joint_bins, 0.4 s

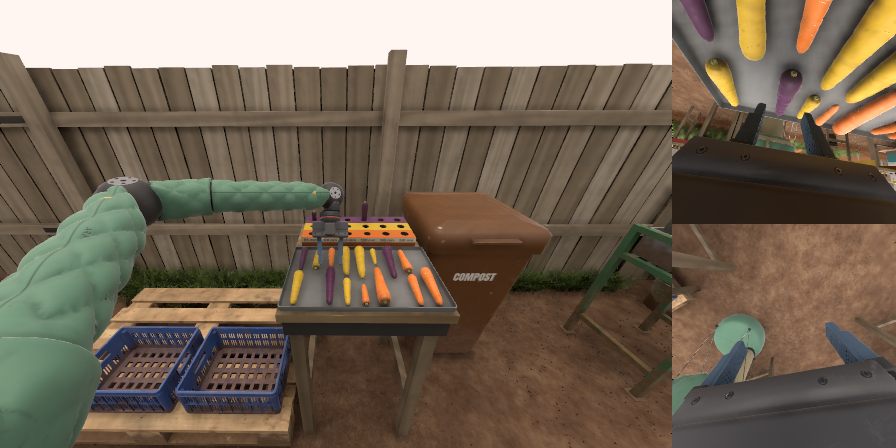R joints 34 126 -26 123 122 -85 13, 426 -606 294, 0 0 -100, 0 -100 0, 110. L joints 98 41 -102 97 -52 97 -113, 699 156 74, -57 -12 -81, 20 -98 0, 50. Torso joints 510. Base. Head 12 27. Camera 148 17 498, 87 19 -46, 21 -98 0

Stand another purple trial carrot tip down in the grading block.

128 128 128 128 128 128 128 255 119 127 126 127 120 122 125 116 129 128 128 128 128 128
